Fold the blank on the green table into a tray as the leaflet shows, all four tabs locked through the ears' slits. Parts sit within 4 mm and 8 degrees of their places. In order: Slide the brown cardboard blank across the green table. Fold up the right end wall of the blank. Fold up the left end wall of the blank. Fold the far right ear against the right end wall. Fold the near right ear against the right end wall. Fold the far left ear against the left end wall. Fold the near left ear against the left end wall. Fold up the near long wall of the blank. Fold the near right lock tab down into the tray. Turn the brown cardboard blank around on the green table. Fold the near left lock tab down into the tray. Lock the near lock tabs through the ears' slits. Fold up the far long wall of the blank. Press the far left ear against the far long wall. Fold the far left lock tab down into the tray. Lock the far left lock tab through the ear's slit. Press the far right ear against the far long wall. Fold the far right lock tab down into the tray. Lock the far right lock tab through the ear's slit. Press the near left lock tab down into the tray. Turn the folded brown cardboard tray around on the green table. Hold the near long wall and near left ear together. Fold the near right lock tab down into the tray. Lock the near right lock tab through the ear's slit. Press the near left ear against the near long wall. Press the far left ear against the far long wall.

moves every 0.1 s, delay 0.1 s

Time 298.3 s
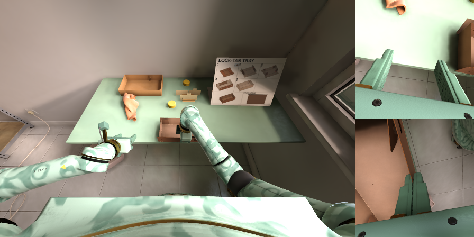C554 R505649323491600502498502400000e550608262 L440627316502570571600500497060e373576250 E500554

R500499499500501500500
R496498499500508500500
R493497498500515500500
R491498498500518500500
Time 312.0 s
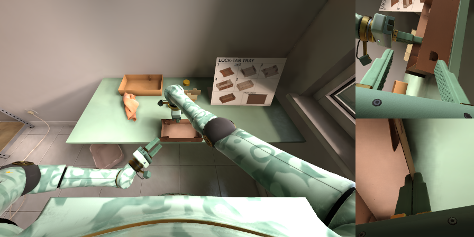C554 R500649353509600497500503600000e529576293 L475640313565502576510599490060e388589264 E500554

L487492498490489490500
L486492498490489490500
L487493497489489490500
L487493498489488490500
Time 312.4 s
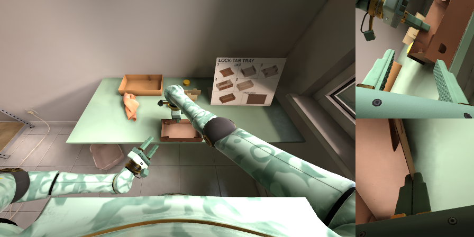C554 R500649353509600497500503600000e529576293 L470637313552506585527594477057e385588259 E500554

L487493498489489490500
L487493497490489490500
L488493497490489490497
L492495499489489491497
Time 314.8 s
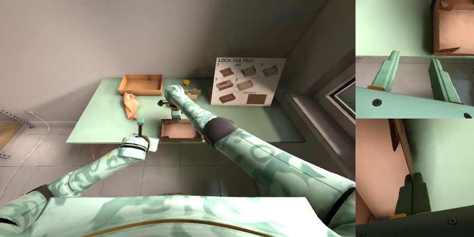C554 R500649353509600497500503600000e529576293 L465632316500581558598512484043e402604252 E500554

hold
L502499501495495497500
L503499501489491494497
L505499501487489493500
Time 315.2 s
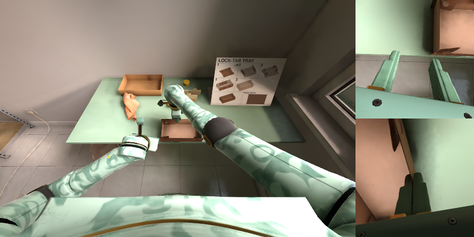C554 R500649353509600497500503600000e529576293 L465632316499583556599510487043e404604252 E500554

L505500501489488493500
L505501501491486493500
L505502501493484493500
L505503501494483494500
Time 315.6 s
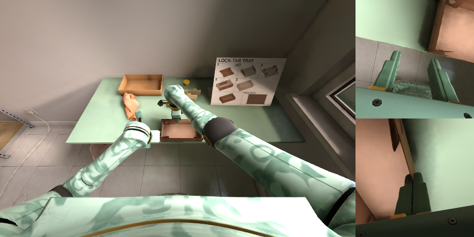C554 R500649353509600497500503600000e529576293 L467632317500591542600498504040e414608253 E500554

L505503502494483495500
L505503502494484495500
L506503502495484494500
L506503502495483494500
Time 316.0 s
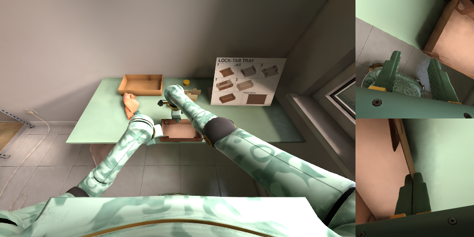C554 R500649353509600497500503600000e529576293 L469634317499594533595491529040e424611252 E500554

L506503502495483494500
L506502502495484494500
L506503501495484494500
L506503501494483495500
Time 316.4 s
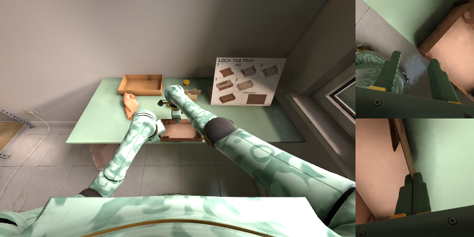C554 R500649353509600497500503600000e529576293 L471635318500597526584486552040e433612251 E500554

L506503502494483495497
L506502502495484494500
L506502502495484494500
L506503502495483494500
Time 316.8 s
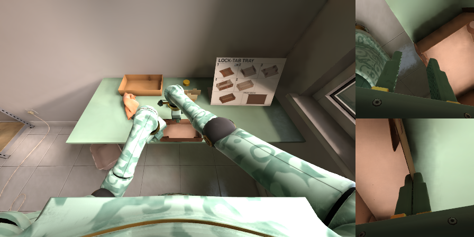C554 R499649353509600497500503600000e529576293 L473637319503598518568485572037e442612251 E500554

L507502503495483494500
L506502502495484494500e508498505
L506502502494484495500e501498508
L506503502494483495500e498498508
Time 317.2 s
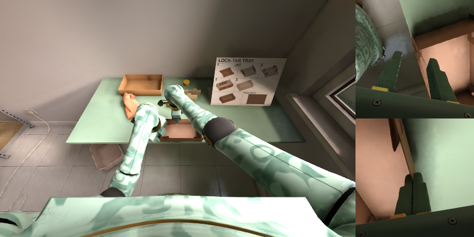C554 R499649353509600497500503600000e529576293 L476638320508599511547486587037e449611252 E500554

L507502502495483494500e499498506
L506502502495484494500e502499504
L506502503495484494500e502499504
L507502503494483494500e499499505
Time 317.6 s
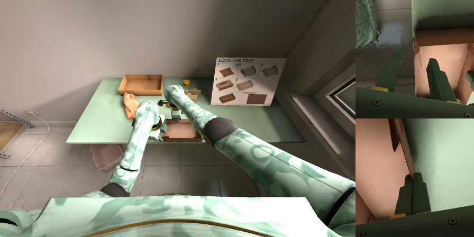C554 R500649353509600497500503600000e529576293 L479639321514599506523491597037e449611255 E500554

L506502502495484494500
L504501501497491496500
hold
L500499500500500500500
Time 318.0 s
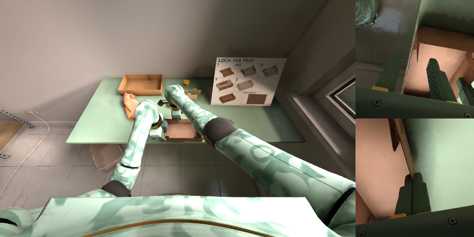C554 R500649353509600497500503600000e529576293 L481640322520598503502496600037e450610256 E500554

hold
L500501500500500500493
L500508500499500500500
L500515501498500500488
L500516501498500500500
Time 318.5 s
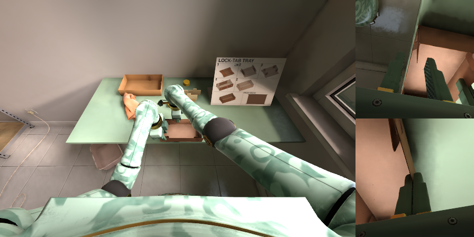C554 R500649353509600497500503600000e529576293 L481642322520598502501497600030e449610256 E500554

L499513500
L500507500
hold
L500500500
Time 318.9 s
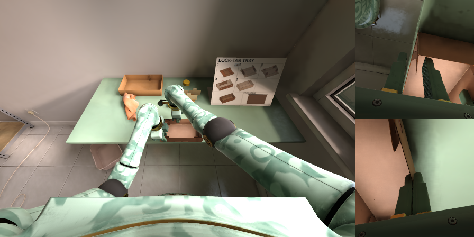C554 R500649353509600497500503600000e529576293 L481647322520598500501499600024e447610257 E500554

L499500499500500500488
hold
hold
hold
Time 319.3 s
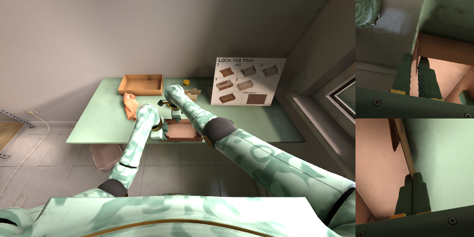C554 R500649353509600497500503600000e529576293 L481647322520598500501499600012e446610257 E500554

L500499500500500500495
hold
hold
L501500500500500500495
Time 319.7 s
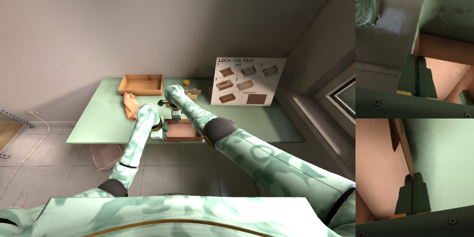C554 R500649353509600497500503600000e529576293 L481647322520598500501499600003e446610257 E500554

hold
hold
hold
L501500499501500500516
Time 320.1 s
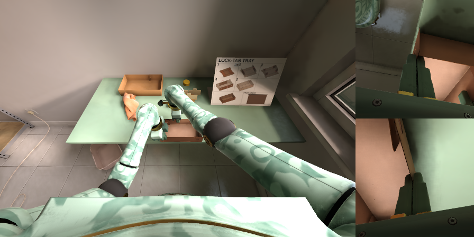C554 R500649353509600497500503600000e529576293 L481647323521598500501500600000e447610257 E500554

hold
hold
L499499500
L499498500500501500512
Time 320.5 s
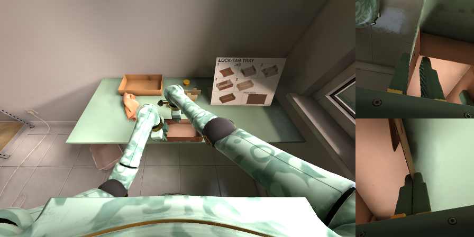C554 R500649353509600497500503600000e529576293 L481647322521598501501499600016e447611256 E500554

L500493500
L500487500500500501508
L501483499500500502500
L501483499500500503500e508497504
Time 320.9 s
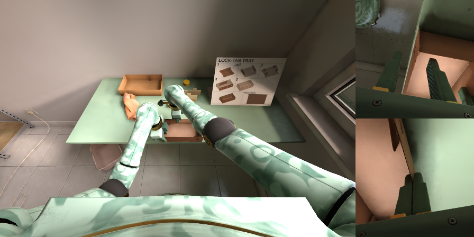C554 R500649353509600497500503600000e529576293 L481645322520598501501499600036e448610257 E500554

L500489500500500503500e503498504
hold
hold
hold
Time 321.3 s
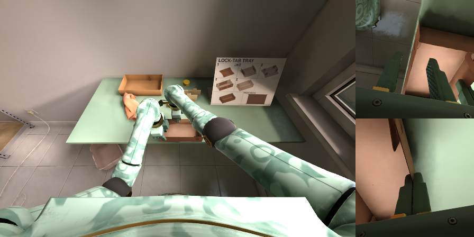C554 R500649353509600497500503600000e529576293 L481640322517599501501499600036e450610258 E500554

R500500500500500501512
hold
hold
hold
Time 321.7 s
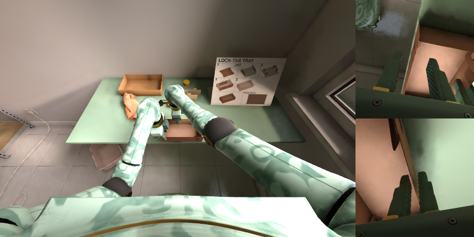C554 R500649353509600497500503600012e529576293 L481640322517599501501499600036e450609258 E500554

R500500500500500500518
hold
R499496500500500500510
R499480499
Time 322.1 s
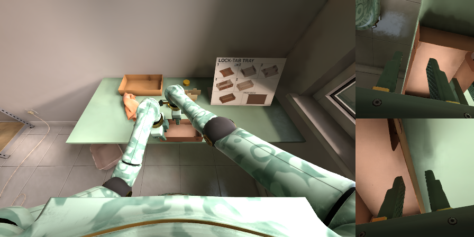C554 R500649353509600497500503600040e529576293 L481640322517599501501499600036e450609258 E500554

R502463499500500500510e508516493
R511454499e508515493
R521455499500500500510
R534468500
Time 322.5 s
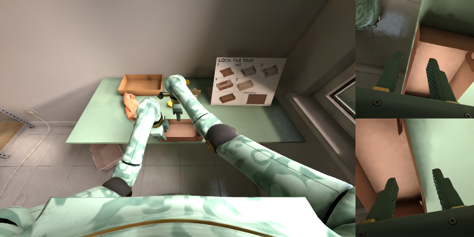C554 R502633353508600498499502600060e531581290 L481640322517599501501499600036e450610258 E500554

R544482499
R549492499
R547498499
R530500499
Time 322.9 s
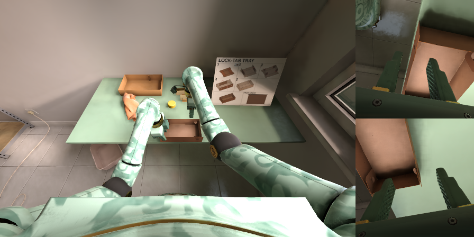C554 R519626353507600498499502600060e536588287 L481640322517599501501499600036e450609258 E500554

Re507502501
hold
hold
L512504499500500494494
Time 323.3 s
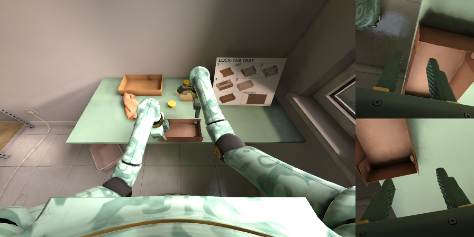C554 R524627353508600498499502600060e539590286 L481640322517599501501499600036e450610258 E500554

L524509499500500488486
L529515499500500486500
L527518500500500486490
L519519500501500488500
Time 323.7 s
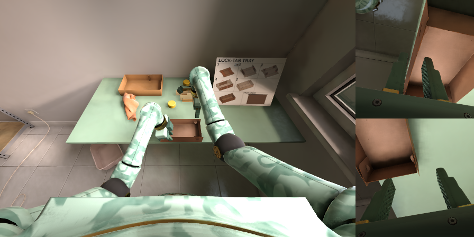C554 R524627353508600498500502600060e539590286 L491645322532595500501499600012e449610257 E500554

L511516500501500491500
L504509500
L501503500500500498500
hold
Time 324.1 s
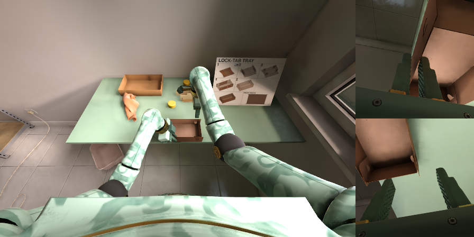C554 R524627353508600498500502600060e539590286 L495651322541591501501499600012e447611256 E500554

L500500499500500500495
hold
hold
hold
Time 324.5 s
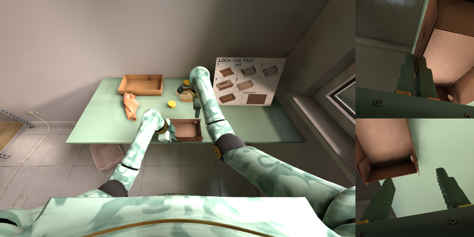C554 R524627353508600498500502600060e539590286 L495651322542591500501499600004e447611256 E500554

L500499500500500500495
hold
hold
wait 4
R501499501501499499500
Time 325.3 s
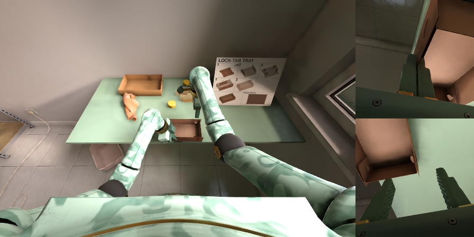C554 R524627353508600498500502600060e539590286 L495651322542591500501499600000e447611256 E500554

R502499503502498499500
R504499505503495500500
R505498507505493500500
R505497509507490499500
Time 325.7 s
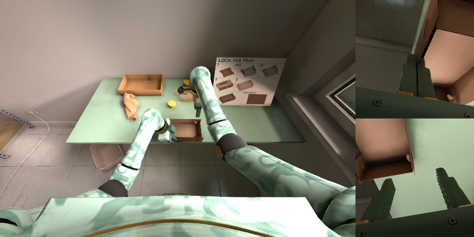C554 R526626354509600501494499600060e541590287 L495651322542591500501499600000e447611256 E500554

R506497511508488498500e511504498
R507497512509485497500e512505498
R507496513510482496500e516506498
R507496514511479495500e521506498
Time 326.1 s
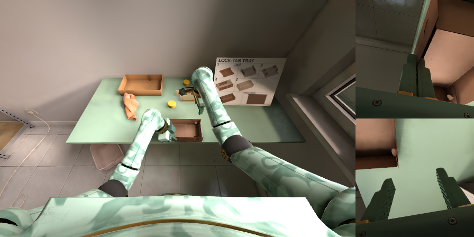C554 R528625359511598515475488596060e546592286 L495651322542591500501499600000e447611256 E500554

R507495514512476493500e523506497
R506496513512473490500e524506496
R506496512512470487500e526506495
R507497510512467484500e528506494
